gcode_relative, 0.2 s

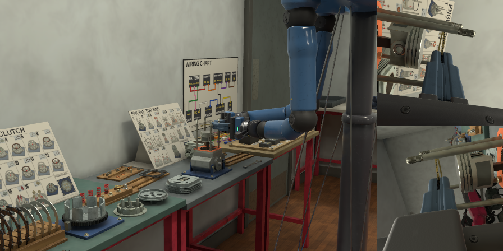R 500 1 995, 31 95 0, 0 1 -100, 2. L 474 37 995, 100 4 0, 0 0 100, 2. Base. Camera -329 1968 1349, 43 -89 -17, -90 -44 0

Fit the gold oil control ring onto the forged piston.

T1 G91 G1 X0.9 Y-1.0 Z-1.1 A0.1 B-0.1 C0.6 S0.1
T2 G91 G1 X-1.1 Y1.5 Z-0.9 A0.0 B0.0 C-1.1 S0.0
